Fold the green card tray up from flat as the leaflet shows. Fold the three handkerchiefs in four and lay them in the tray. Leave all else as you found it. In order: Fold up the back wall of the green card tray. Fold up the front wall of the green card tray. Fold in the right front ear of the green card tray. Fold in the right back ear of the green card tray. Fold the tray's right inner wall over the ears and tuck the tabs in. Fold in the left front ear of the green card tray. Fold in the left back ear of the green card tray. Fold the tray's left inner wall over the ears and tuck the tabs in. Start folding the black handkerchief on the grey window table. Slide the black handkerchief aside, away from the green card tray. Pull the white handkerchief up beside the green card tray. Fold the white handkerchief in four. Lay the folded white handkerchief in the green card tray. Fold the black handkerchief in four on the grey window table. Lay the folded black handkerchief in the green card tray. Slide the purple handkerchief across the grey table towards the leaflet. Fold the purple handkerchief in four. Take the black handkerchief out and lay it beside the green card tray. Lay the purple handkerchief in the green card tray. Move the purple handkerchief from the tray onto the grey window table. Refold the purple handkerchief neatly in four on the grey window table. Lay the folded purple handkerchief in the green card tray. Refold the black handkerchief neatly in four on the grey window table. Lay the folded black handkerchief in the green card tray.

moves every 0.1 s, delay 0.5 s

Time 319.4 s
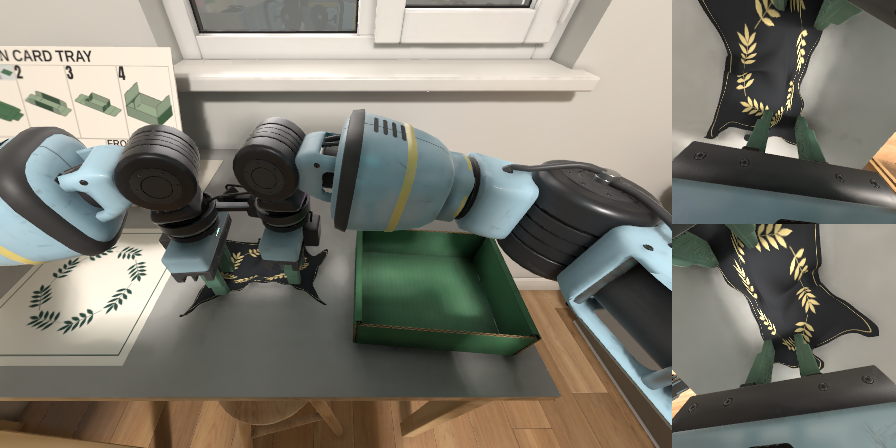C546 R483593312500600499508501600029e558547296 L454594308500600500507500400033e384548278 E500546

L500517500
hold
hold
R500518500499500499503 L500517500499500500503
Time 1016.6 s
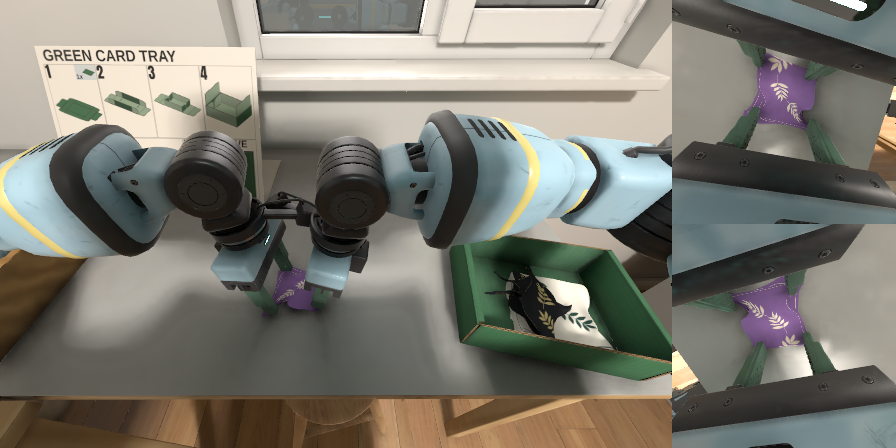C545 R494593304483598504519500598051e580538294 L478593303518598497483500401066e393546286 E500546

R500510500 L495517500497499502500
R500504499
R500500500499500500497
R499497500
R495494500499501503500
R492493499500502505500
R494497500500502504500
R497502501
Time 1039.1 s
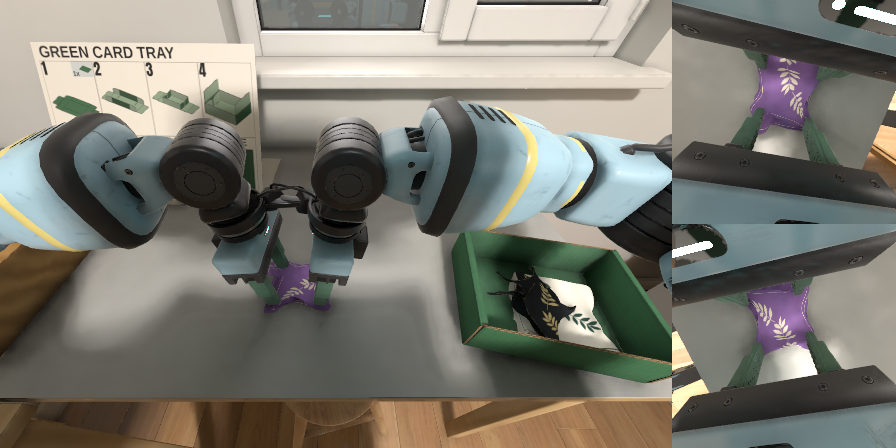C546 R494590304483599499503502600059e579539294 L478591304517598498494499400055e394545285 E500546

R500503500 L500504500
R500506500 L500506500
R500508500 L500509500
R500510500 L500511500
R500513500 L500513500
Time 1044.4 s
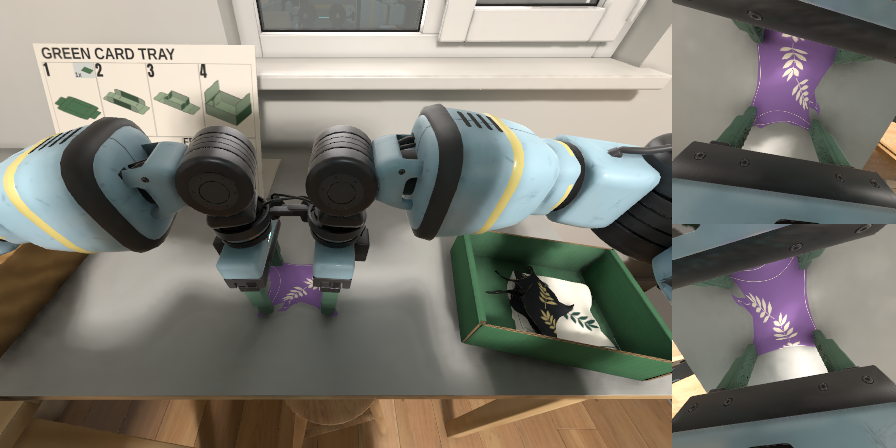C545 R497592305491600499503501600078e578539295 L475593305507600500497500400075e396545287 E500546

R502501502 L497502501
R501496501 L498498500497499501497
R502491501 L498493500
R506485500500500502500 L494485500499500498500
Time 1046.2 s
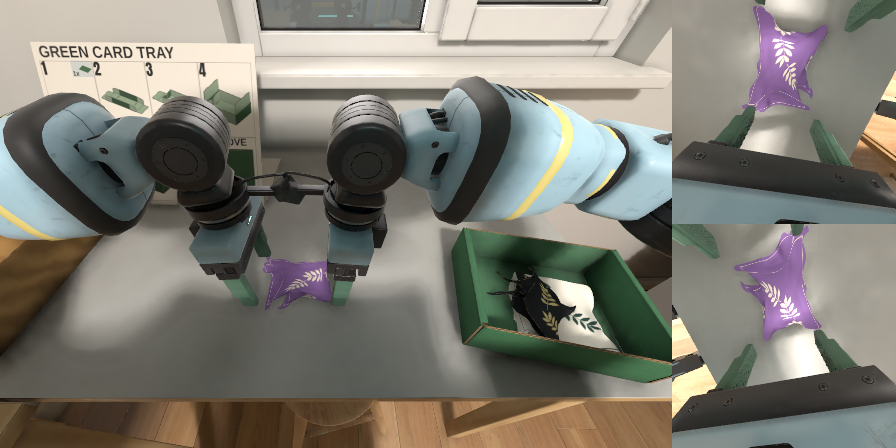C546 R501585304489599499503502600081e583536293 L471586304509599496498496400078e392543284 E500546

R527478498500501498500e522484492
R533472497500502498490
R537470496501502498500
R538471496501502497491
R538475496500502497500
R540479495499502498495
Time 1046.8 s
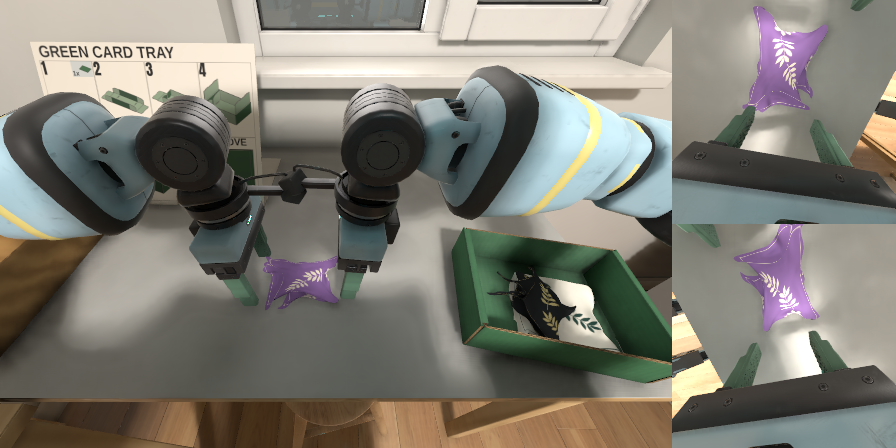C546 R505581303490599499503502600067e586535292 L471586304509599496498496400078e392543284 E500546

R543484494499502498500e532493479
R544489493500502497494
R546493492500503497500
R547497492500503498494
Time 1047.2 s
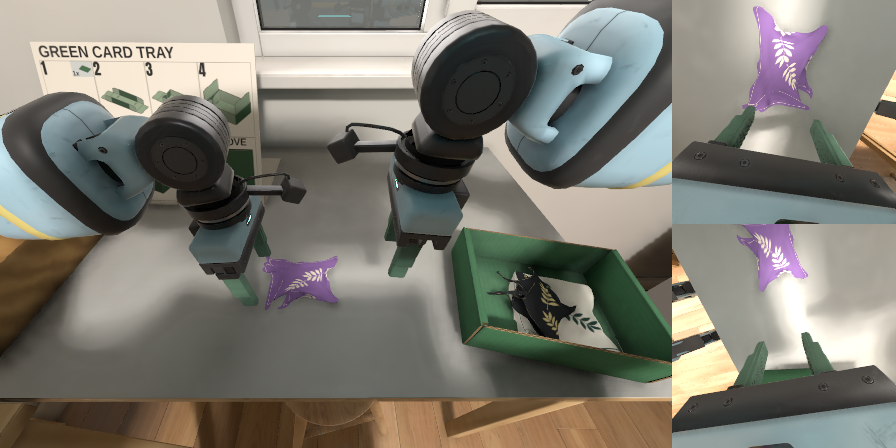C546 R521568302493600500506500600049e598528286 L471586304509599496498496400078e392543284 E500546

R547499492500503498500
R546502493499502498500e530505469
R545506493499502498500
R545510494500502498500
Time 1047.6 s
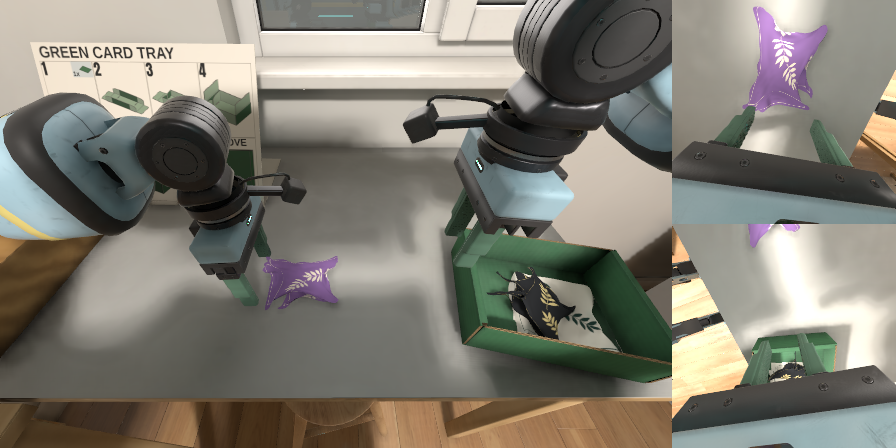C546 R540562299496600500510500600038e611526277 L471586304509599496498496400078e392543284 E500546

R544515495500502499500
R543517496500502500500
R534515496500502500500
R524511497
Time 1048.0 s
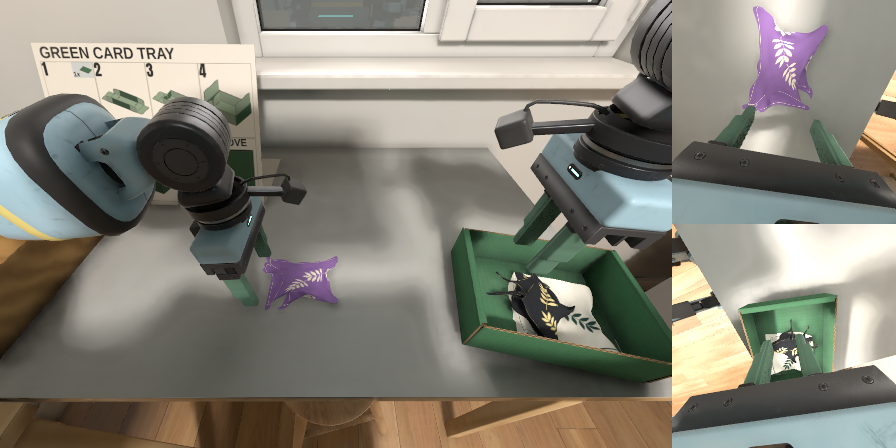C546 R558562296498600500513500599032e626529264 L471586304509599496498496400078e392543284 E500546

R512506499500501499500
hold
R500500500
hold
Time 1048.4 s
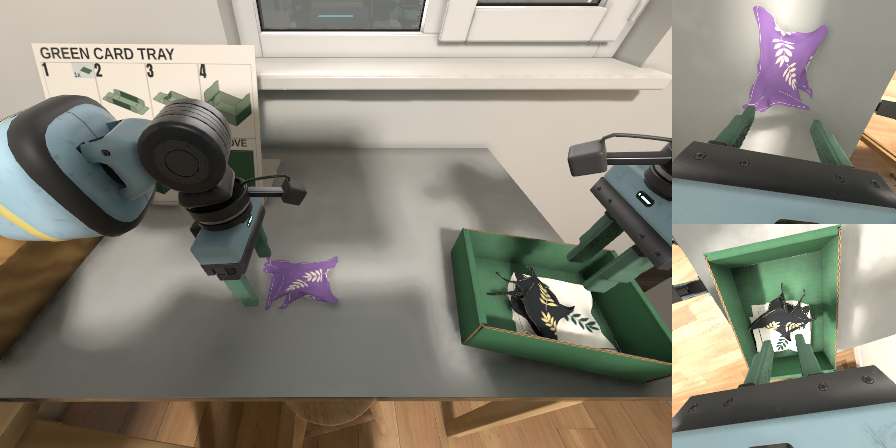C546 R577568293499600500516500599032e637534249 L471587304509599496498496400078e392543284 E500546

hold
hold
hold
R500499501
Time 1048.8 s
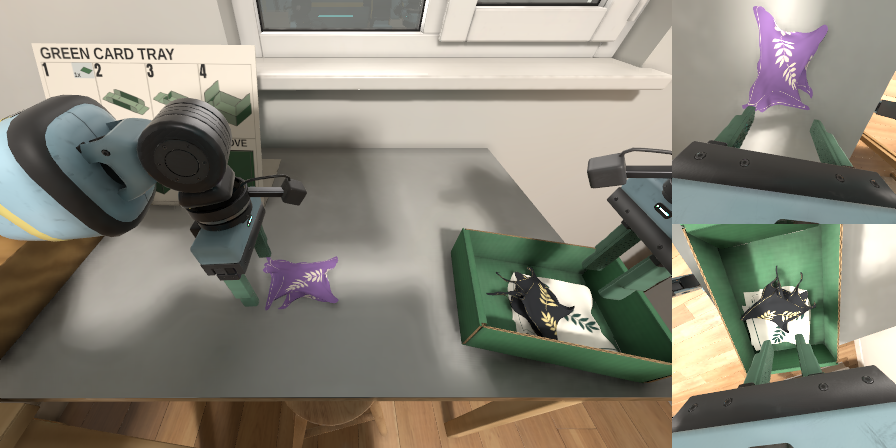C546 R583571293500600500518500598032e639536243 L471587304509599496498496400078e392543284 E500546

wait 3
R501504499500497500500
R502509499500493500500
R503515499500490500500
R504520499500488500500
R504521499500487500500
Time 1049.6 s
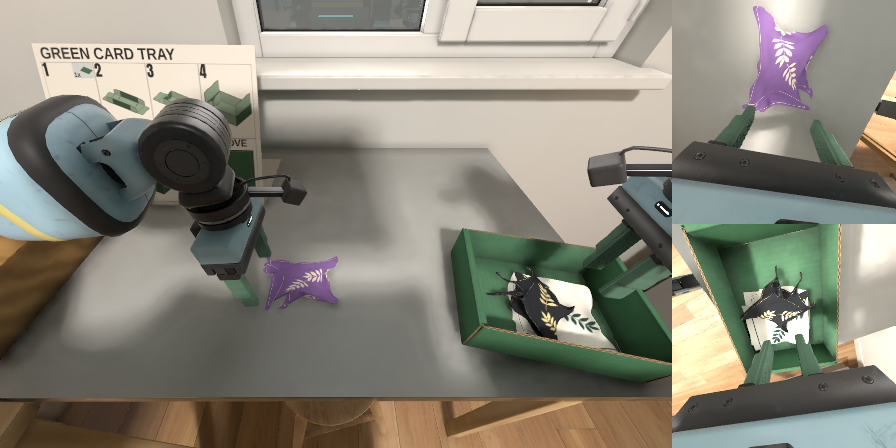C546 R583571293500600500518500598032e639536244 L471587304509599496498496400078e392543284 E500546

R504522499500486500500
R503522499500489500500
R503521499500492500500
R502518500
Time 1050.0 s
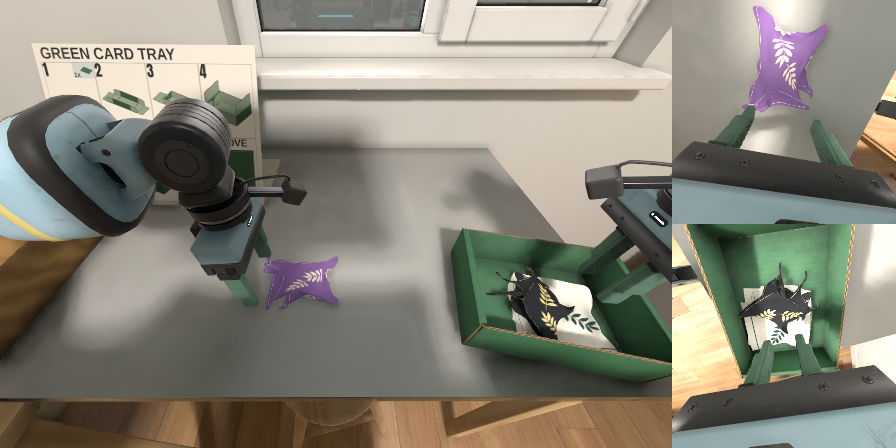C546 R584575293500600500509500600032e640538242 L471587304509599496498496400078e392543284 E500546

R501513500
R500507500500500500500
hold
hold
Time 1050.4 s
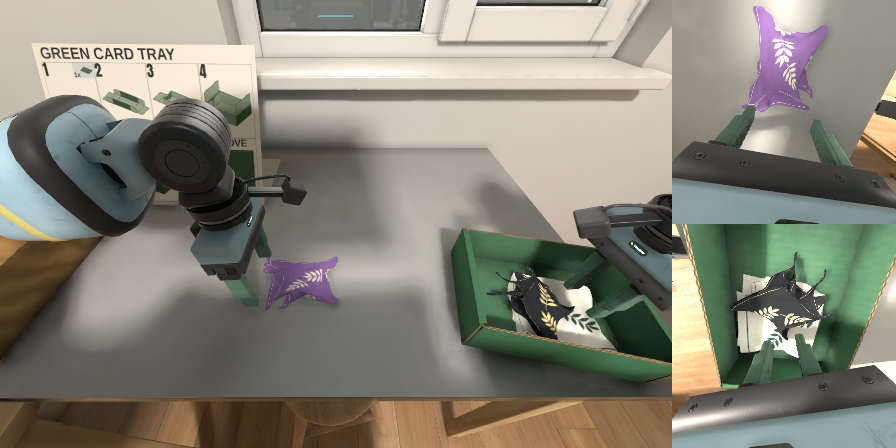C546 R585584292500600500490500599032e641541240 L471587304509599496498496400078e392543284 E500546

hold
R499500500500500500493
R499500500500500500488
hold
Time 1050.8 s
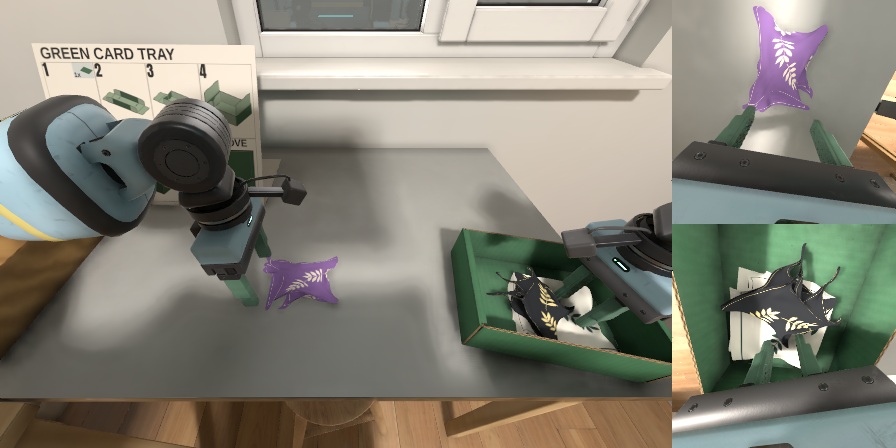C546 R586590292500600500486500599032e641542239 L471587304509599496498496400078e392543284 E500546

R500501500500500500490
R500501500500500500494
hold
hold
hold
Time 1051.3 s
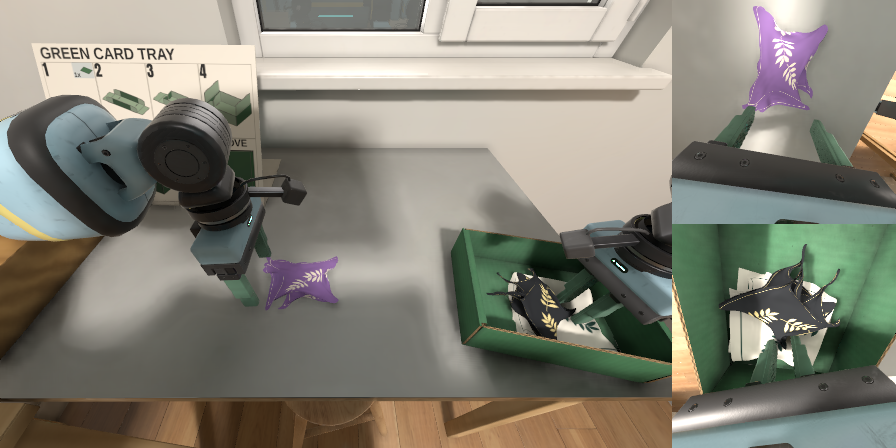C546 R586590292500600500486500599020e641542239 L471587304509599496498496400078e392543284 E500546

hold
hold
hold
hold
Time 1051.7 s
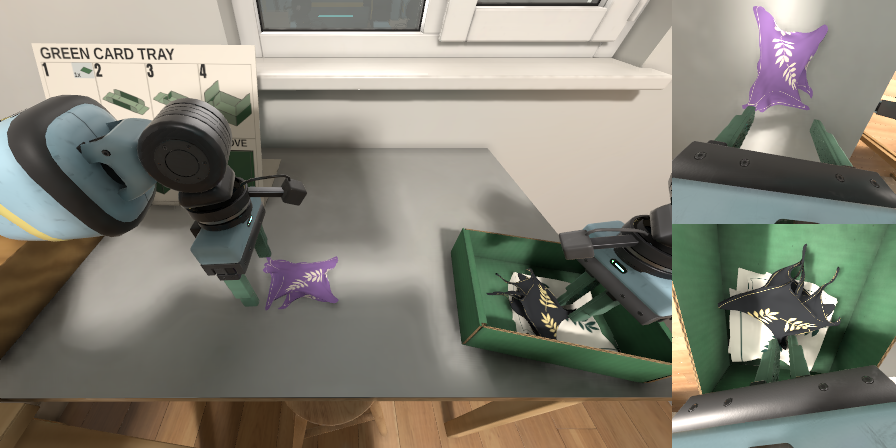C546 R586590292500600500486500599014e641542239 L471587304509599496498496400078e392543284 E500546

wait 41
R500500500500500500494
hold
hold
R500500500500500500504
R500500500500500500495
hold
hold
hold
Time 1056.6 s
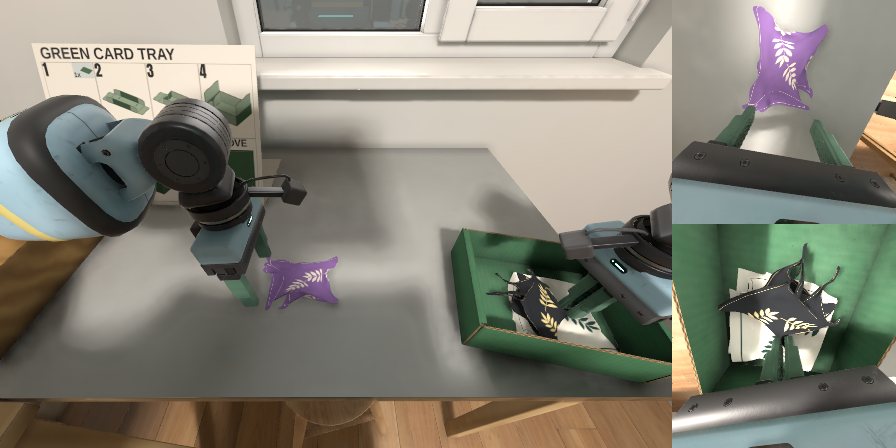C546 R586590292500600500486500599005e641542239 L471587304509599496498496400078e392543284 E500546

hold
hold
hold
hold
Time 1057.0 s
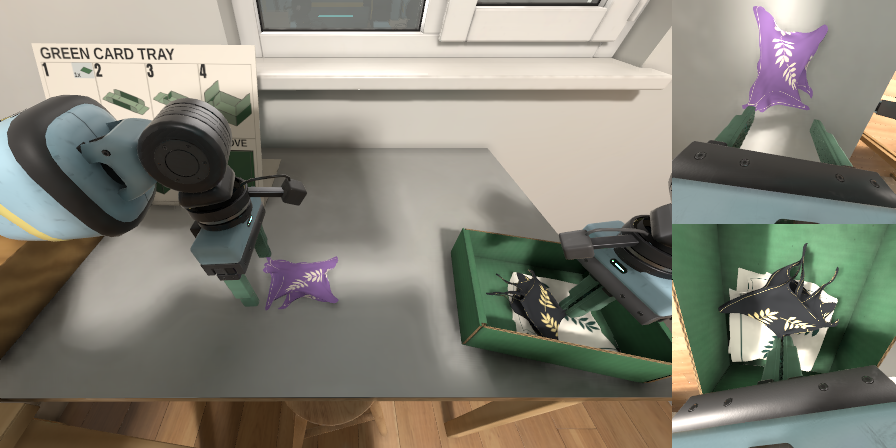C546 R586590292500600500486500599002e641542239 L471587304509599496498496400078e392543284 E500546

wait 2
R500496500
R499493500
R498489500
R497487500
R496486500e499493504
R496485501
R495485501
R494486501
R494487501
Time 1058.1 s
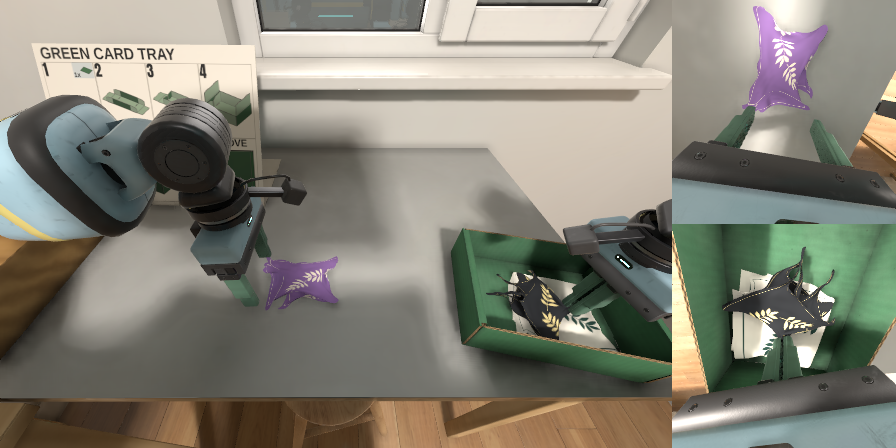C546 R586588292500600500486500599002e641542239 L471587304509599496498496400078e392543284 E500546

R494487501
R495489501
R496492501
hold
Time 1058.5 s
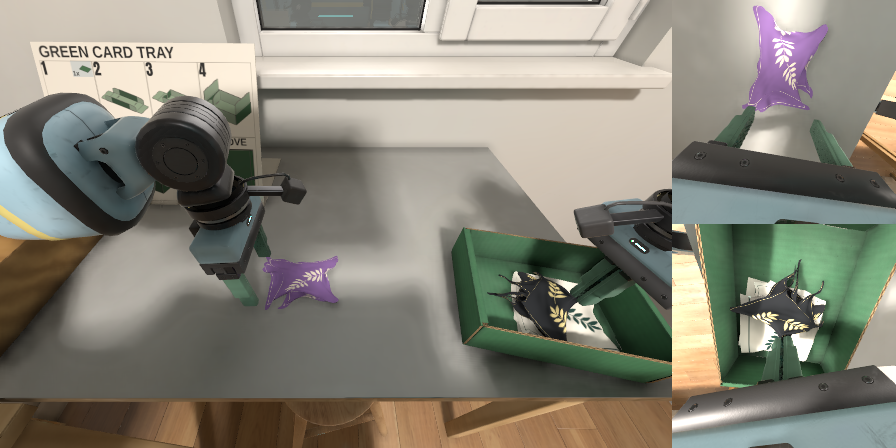C546 R584581292500600500486500599002e640539241 L471586304509599496498496400078e392543284 E500546

hold
hold
hold
hold
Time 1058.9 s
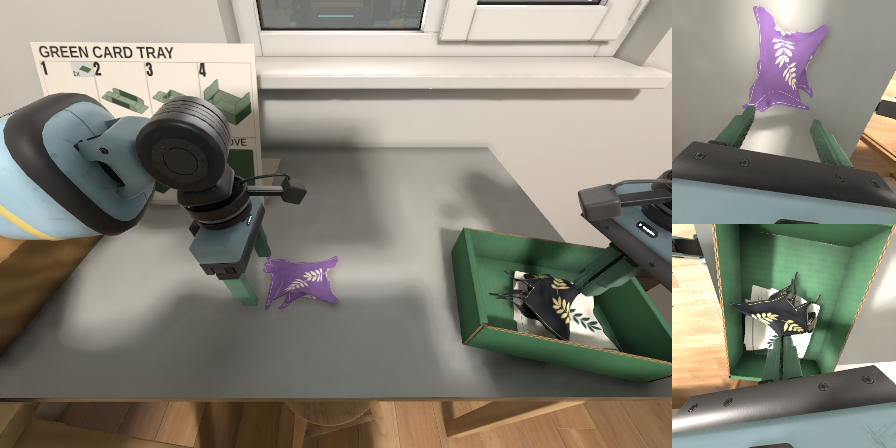C546 R581575292500600500486500599002e639537244 L471586304509599496498496400078e392543284 E500546

hold
R499494500
R498487501
R498480502
R497475502
R496473502
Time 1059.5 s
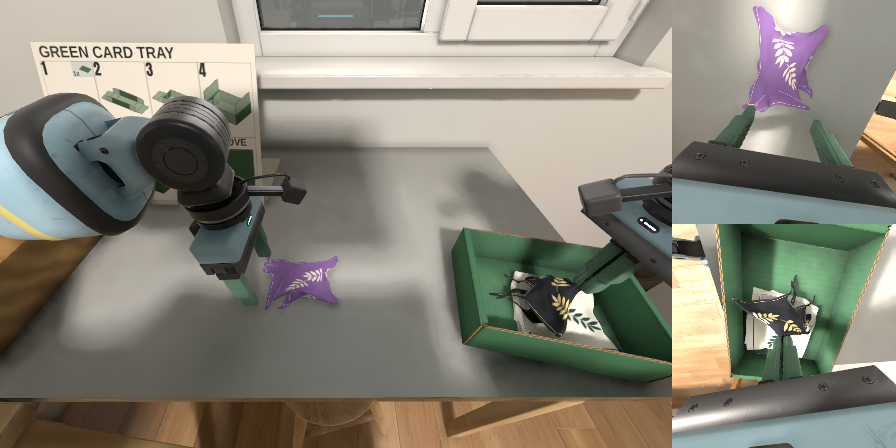C546 R581574293500600500486500599002e639537245 L471586304509599496498496400078e392543284 E500546

R495473503e493486509
R493474504
R492474505
R490475506
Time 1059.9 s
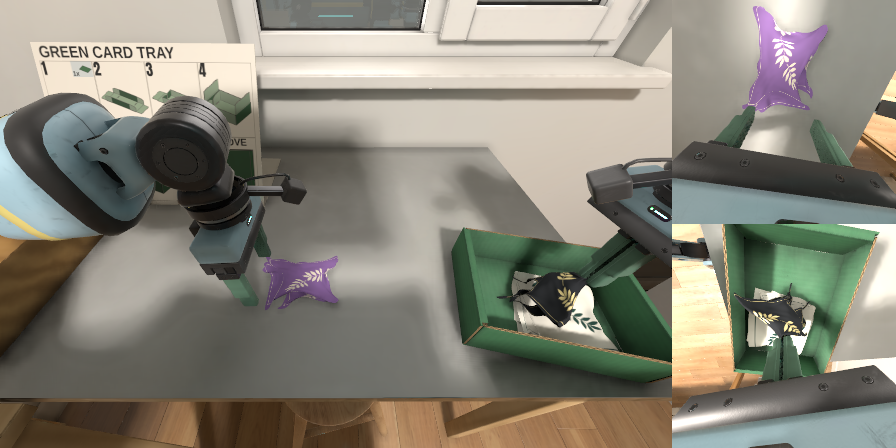C546 R580569293500600500486500599002e638535246 L471586304509599496498496400078e392543284 E500546

R488478507
R486482509
R483486510
R480491511e486485514
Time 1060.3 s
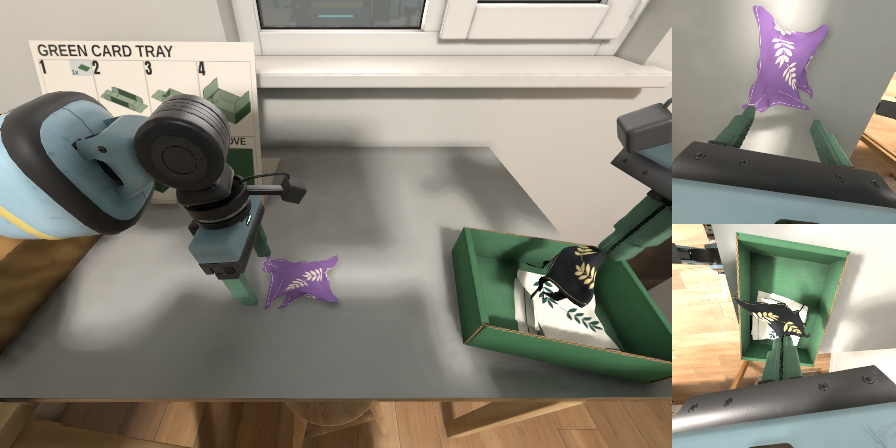C546 R578557294500600500486500599002e635529250 L471585304509599496498496400078e392542284 E500546

R478495511e485483513
R477497512e484486514
R476499513
R475499513
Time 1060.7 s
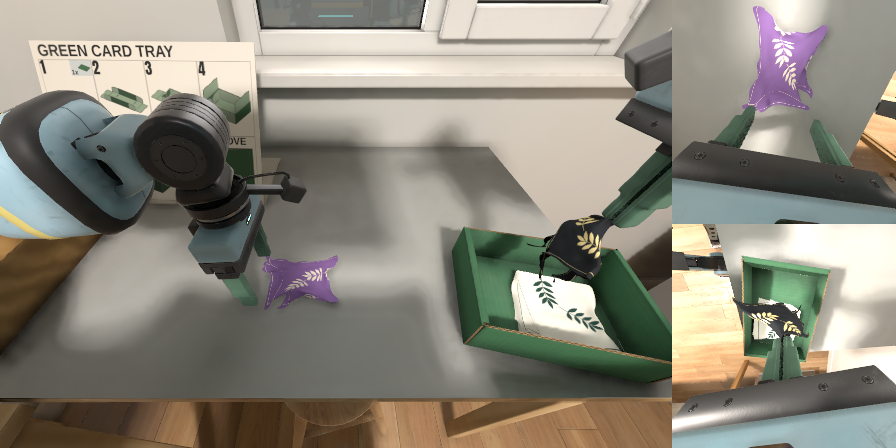C546 R573547297500600500486500599002e630525257 L471585304509599496498496400078e392542284 E500546

R476500512
R476499513 L500500500
R476499513
R475500513
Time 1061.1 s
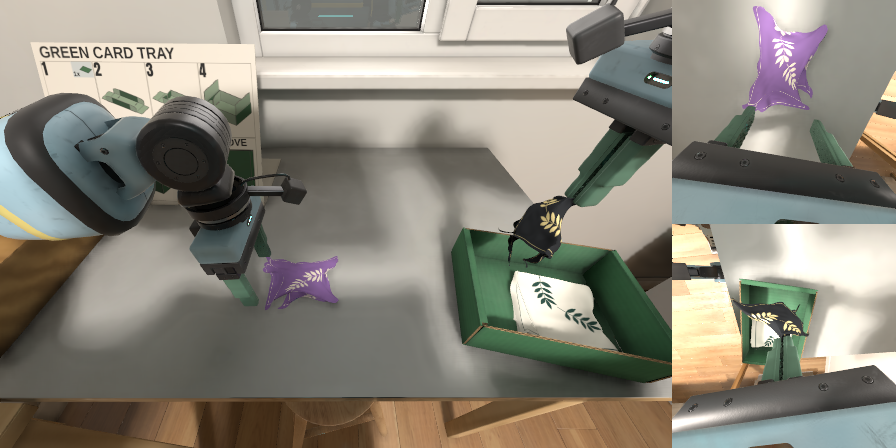C546 R564545302500600500486500599002e624519264 L471586304509600496498496400078e392543284 E500546

R476502512
R477504513
R478506513e481497511
R478509513
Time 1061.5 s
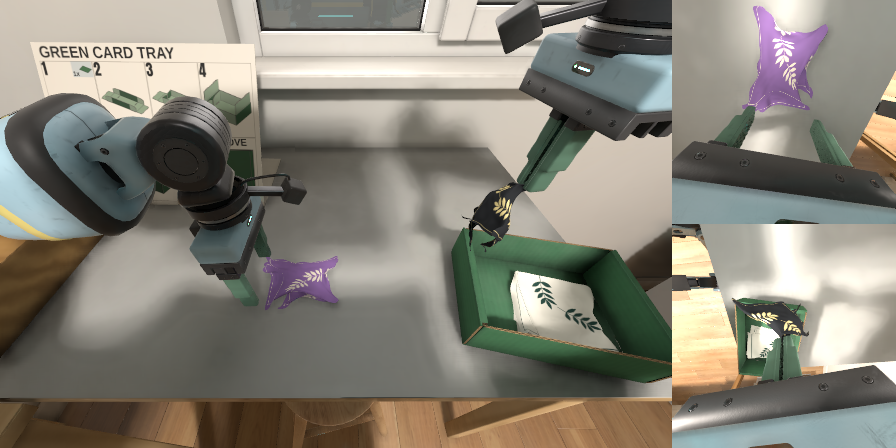C546 R553545308500600500486500599002e615517272 L471586304509600496498496400078e392543284 E500546

R479511513
R480513513
R481514513
R483516511
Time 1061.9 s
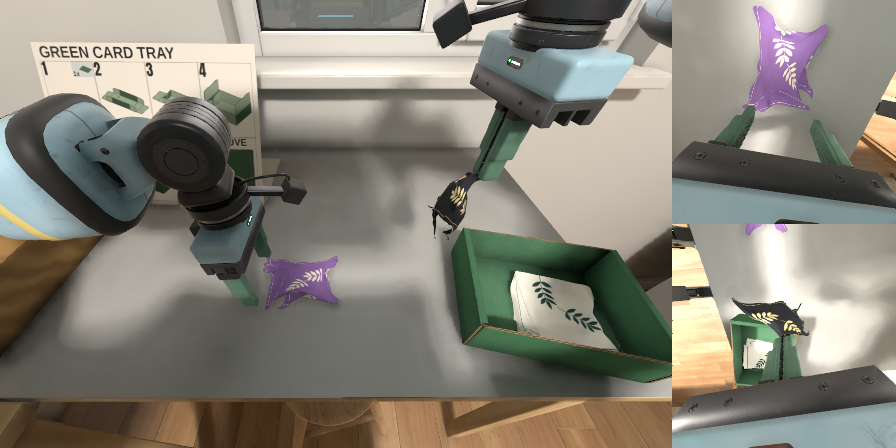C546 R544545313500600500486500599002e606516278 L471586304509599496498496400078e392543284 E500546

R487518510
R491521508
R494523506e498508503
R498520504
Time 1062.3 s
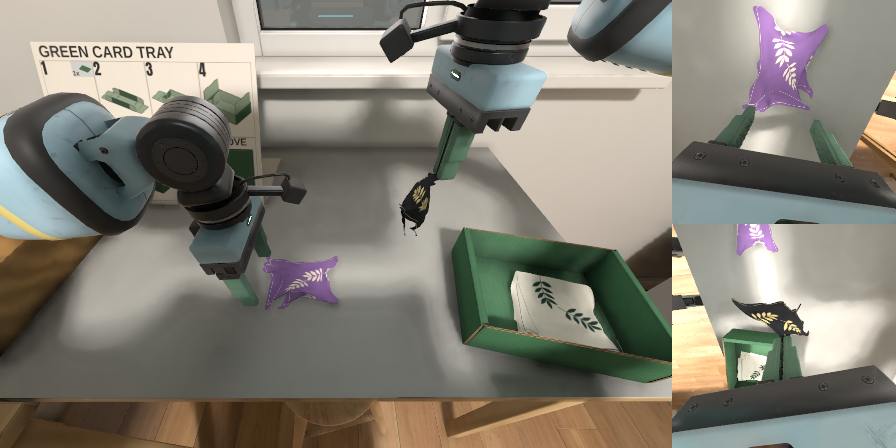C546 R535549319500600500486500599002e598517283 L471586304509599496498496400078e392543284 E500546

R500514502
R501508501
R500503500
hold
